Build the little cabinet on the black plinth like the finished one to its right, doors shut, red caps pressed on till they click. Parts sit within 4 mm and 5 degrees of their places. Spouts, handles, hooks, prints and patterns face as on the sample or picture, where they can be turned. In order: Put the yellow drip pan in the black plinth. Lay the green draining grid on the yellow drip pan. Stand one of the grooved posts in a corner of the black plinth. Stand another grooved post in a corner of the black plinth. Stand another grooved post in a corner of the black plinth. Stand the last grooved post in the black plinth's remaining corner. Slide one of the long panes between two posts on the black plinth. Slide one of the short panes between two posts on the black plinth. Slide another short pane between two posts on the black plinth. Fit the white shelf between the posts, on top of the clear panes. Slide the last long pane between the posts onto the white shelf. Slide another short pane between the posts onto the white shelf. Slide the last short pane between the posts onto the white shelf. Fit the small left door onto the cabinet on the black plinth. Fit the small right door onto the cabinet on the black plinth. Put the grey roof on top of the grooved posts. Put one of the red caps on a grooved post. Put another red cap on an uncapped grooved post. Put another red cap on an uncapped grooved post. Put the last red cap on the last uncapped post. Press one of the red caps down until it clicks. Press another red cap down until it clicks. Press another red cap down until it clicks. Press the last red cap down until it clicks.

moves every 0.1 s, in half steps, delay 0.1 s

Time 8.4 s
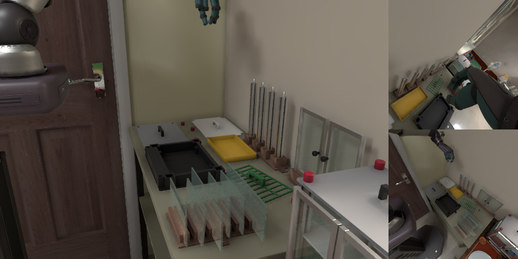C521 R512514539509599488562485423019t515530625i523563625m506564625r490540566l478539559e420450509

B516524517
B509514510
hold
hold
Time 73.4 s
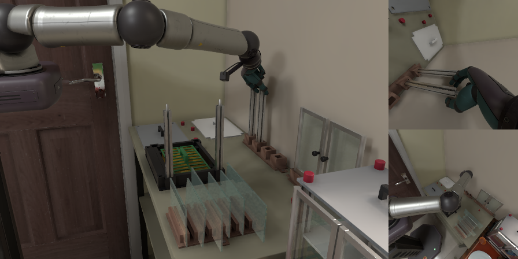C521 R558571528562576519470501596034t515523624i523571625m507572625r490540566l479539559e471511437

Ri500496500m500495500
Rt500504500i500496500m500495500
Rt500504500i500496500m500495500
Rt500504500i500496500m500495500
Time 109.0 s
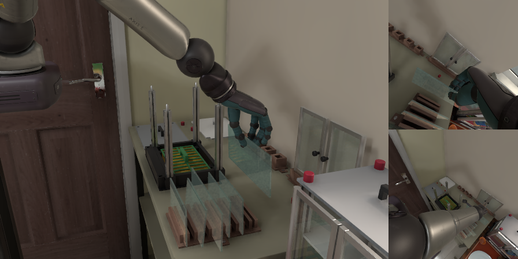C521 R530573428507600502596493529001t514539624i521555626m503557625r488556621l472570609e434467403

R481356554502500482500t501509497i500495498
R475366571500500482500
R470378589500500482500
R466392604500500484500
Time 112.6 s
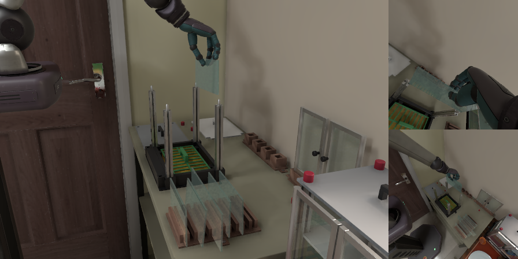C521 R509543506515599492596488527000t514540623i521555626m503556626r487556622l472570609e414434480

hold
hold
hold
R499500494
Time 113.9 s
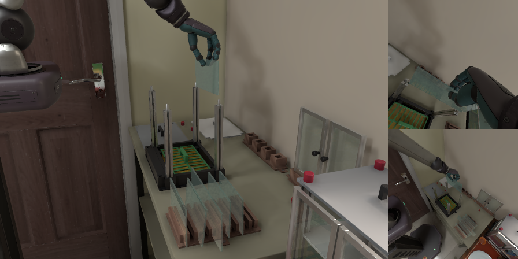C521 R509543506515599492595488527000t514540623i521555626m503556626r487556622l472570609e414434481

R498512498
R498512498
R498512500502500500500
R498510500504500502500
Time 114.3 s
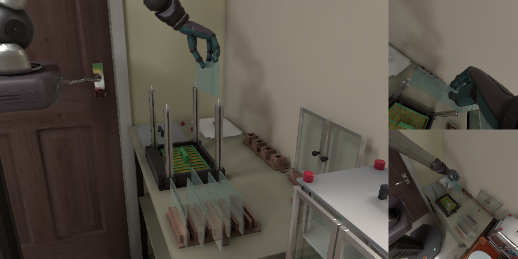C521 R508545506516599493595487528000t514540623i521555626m503556626r487556622l472570609e413435487

R498512496508502503500
R499514490512502503500e508512521
R501518486515500505500e511516529
R501518486514500503500e513516529
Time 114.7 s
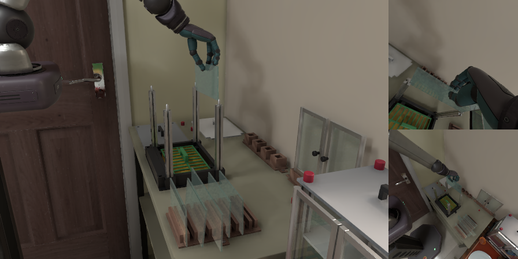C521 R508547506514599496595487527000t514540623i521555626m503556626r487556622l472570609e414436490

R501514488510500503500e512512519
Re507508509
hold
hold
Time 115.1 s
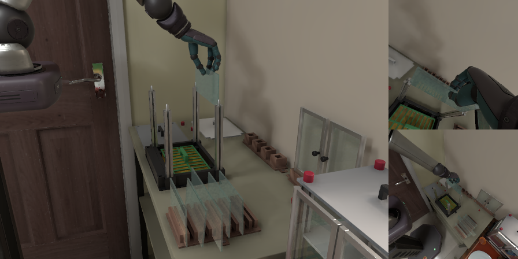C521 R509549505513599502596487526000t514540623i521555626m503556626r487556622l472570609e415438494

hold
hold
R498512498
R498528496
R498556496
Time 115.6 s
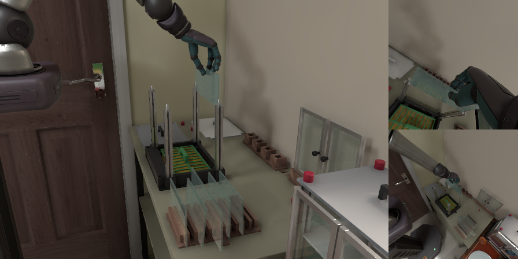C521 R509550505513599503596487526000t514540623i521555626m503556626r487556622l472570609e415439494

R500578498502498500500
R500594498
R500600496
R499602494
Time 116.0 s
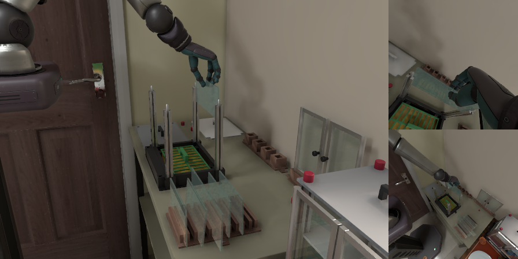C521 R509561505512599503596488526000t514540623i521555626m503556626r487556622l472570609e420447506

R499604494e546602578
R500604496e545606570
R500604496502500500500e542608562
R500600496e539604551
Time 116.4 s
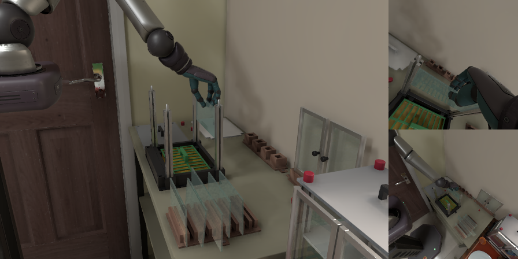C521 R509577505512599503596487527000t514540623i521555626m503556626r487556622l472570609e427462518

R500594496e534596541
R498574496e525576528
R498554496e518556518
R498530496e509534511
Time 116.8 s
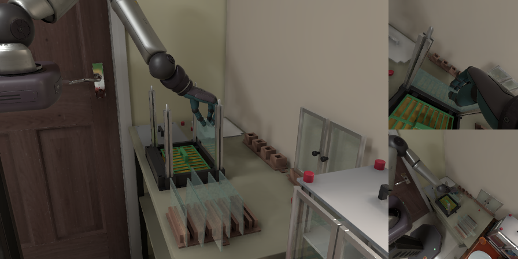C521 R509593504512599504596487527000t514540623i521555626m503556626r487556622l472570609e433477526

hold
hold
hold
hold
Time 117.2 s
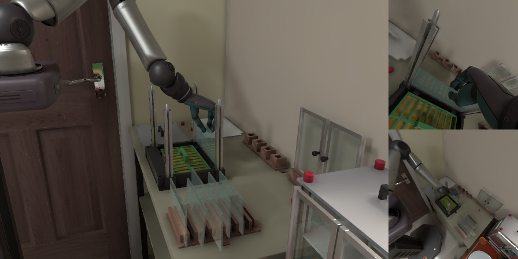C521 R509596504512599504596487527000t514540623i521555626m503556626r487556622l472570609e434482527

Rt500501500i500499500r501500500
R498500498500498500500t500499500i500499500r500499500
Rt500498500i500502500m500502500r500502500l500502500
R498498498t500496500i500504500m500505500r500504500l500505500
R500488498t500494500i500507499m500506500r500507500l500504500
R500470498t501495501r500504500l501499500
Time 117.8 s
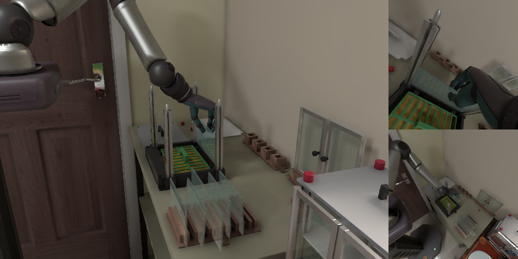C521 R509596504512599504595487527007t514537624i521558626m503560626r487559622l472573609e434482527

R500440496i500503500l501495500
R499410494502500498500l501492500e473418468
R499384486501500494500t501499500m501500500l500493500e460402462
R500370474503500488500l500496500e454402458
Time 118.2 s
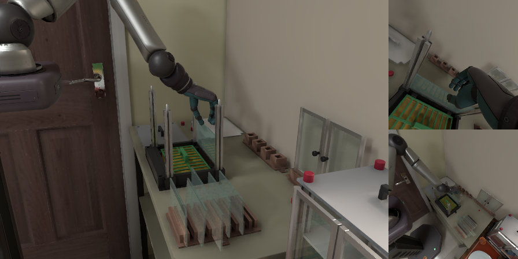C521 R509587504513599504595486527015t514532624i521562625m503562626r487562622l473567609e432474524

R502368454506500481500r501500500e458414456
R503376431508500475500
R507396407509500471500
R509420387509500469500
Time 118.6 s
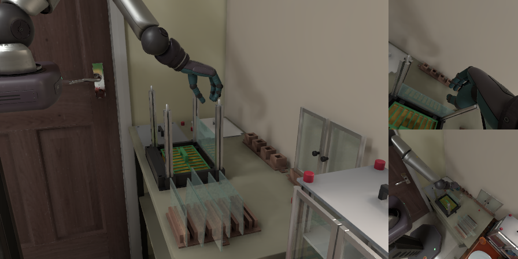C521 R510567497523597507593476527015t515532624i521562626m504562626r488563622l472564609e425460518

R514448368509500471500e560508460
R517474358508500475500e588528455
R518496354504500482500e603542446
R518510354e608546433
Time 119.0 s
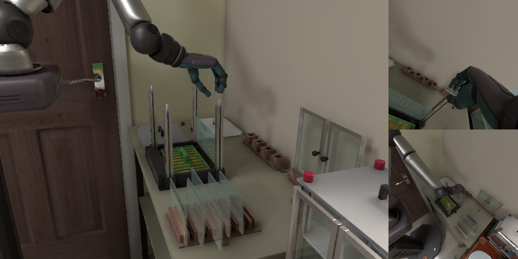C521 R513558478537592512588461526015t515532624i521562626m504562626r488563622l472564609e432459511

R520518353500500500500e603548422
R520524355497500508500e593546419
R523532357496500518500e583546420
R521544363493500527500e575550421
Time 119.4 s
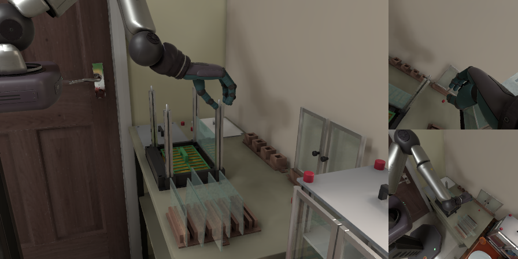C521 R517561455538592511588461526015t515532624i521562626m504562626r488563622l472564609e448466500

R522560371491500533500e571560427
R519578384489500535500e568572433
R517598402489500535500e563584442
R514612420489500531500e557592448
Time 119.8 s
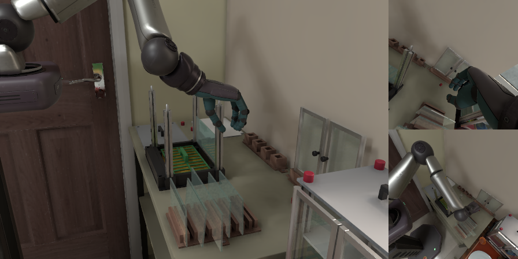C521 R520571435521597507593478528015t515532624i521562626m504562626r488563622l472564609e460475488

R511618445490500525500e548594457
R507614465494500519500e537584468
R502592482e526568479
R499566492
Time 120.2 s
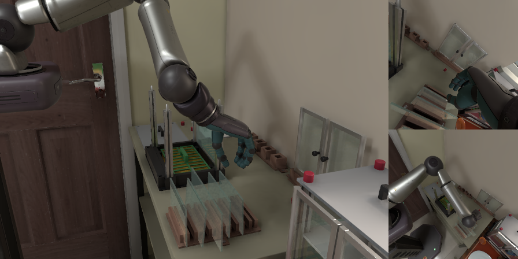C521 R522590426507600503596492529015t515532624i521562626m504562626r488563622l472564609e468489481

R498538496498500502500
hold
hold
hold
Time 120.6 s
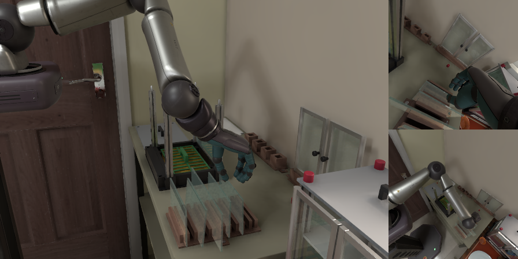C521 R522597425505600502596494529015t515532624i521562626m504562626r488563622l472564609e470495479

hold
hold
hold
R498498502
R498496502
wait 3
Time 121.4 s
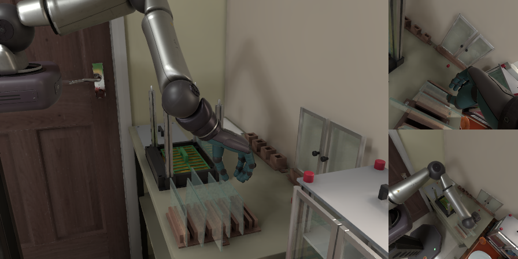C521 R522596425505600502596494529015t515532624i521562626m504562626r488563622l472564609e470495480

R496504498502500496500
R496510496501500492500
R494524497501500492500
R494534497501500492500
R494540497
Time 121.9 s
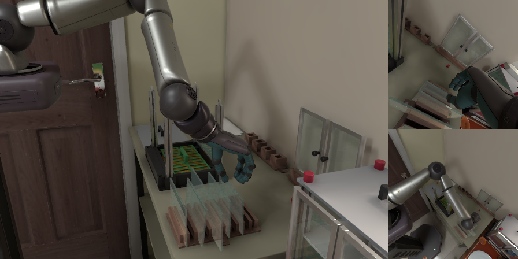C521 R522598425508600503595491529015t515532624i521562626m504562626r488563622l472564609e470496479

R496538498
R498526500
hold
hold
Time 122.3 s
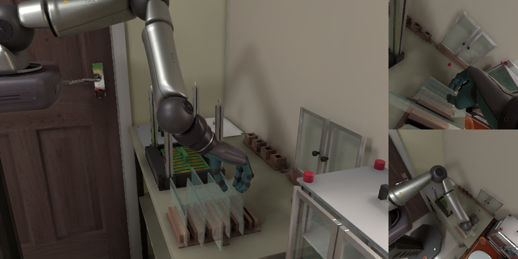C521 R521604425510599503595489529015t515532624i521562626m504562626r488563622l472564609e472500477

hold
hold
Rt501509499i500496500m500495500r499495500l500505500
hold
Ri500496500m500494500r500495500l500504500
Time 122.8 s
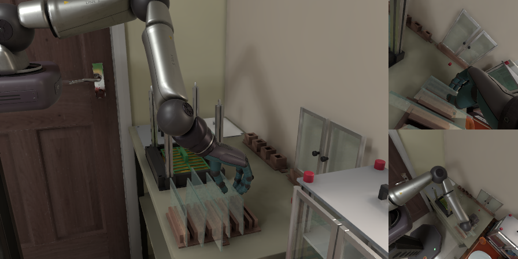C521 R521604425510599503595489528012t515534624i521561626m504561626r488561622l472566609e472500477

Rt500503500i500496500
Ri500496500l500501500
Rt499503500m499498499
Rt499506499i500497499m499497498
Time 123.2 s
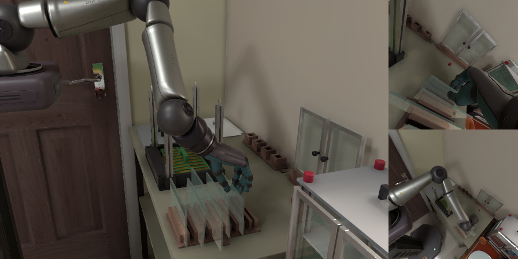C521 R521604425510599503595489529002t516539624i521556626m504556626r487557622l472569609e472500477

Rt499507499i500496499
Rt500508498i500495498m500497498
Rt500509497i500494498m501497498
Rt499505498m502497498r500499499
hold
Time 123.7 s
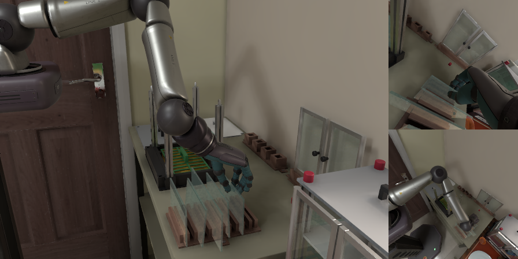C521 R521604425510599503595489529000t515541625i521555626m503556625r487557622l472570609e472500477

hold
hold
R498486498
R498470498
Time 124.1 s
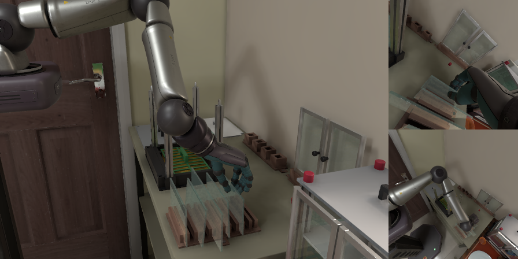C521 R521604425510599503595489528000t515540625i522555626m505556625r487556621l472570609e472500477

R498444498
R498422500e486450517
R498392500e478432522
R498372502500498500500e470420525
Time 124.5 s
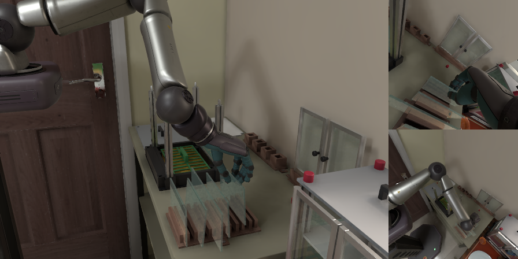C521 R521596425510599503595489528000t515540625i521555626m505556625r487556621l472570609e471495478

R496356502500496500500e464410522
R495352507500490500500e460410520
R489352513498480500500e457414516
R486356525498468500500e457420514
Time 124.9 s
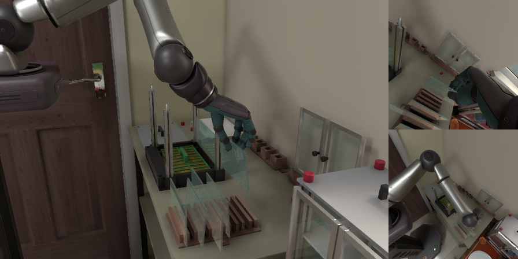C521 R521574426510599503594489531000t515540625i521555626m505556625r487556621l472570609e465482482

R480366542498458498500e453424517
R473378559496452498500e452432521
R465394576496450498500e447436529
R460410588496448498500e443442538
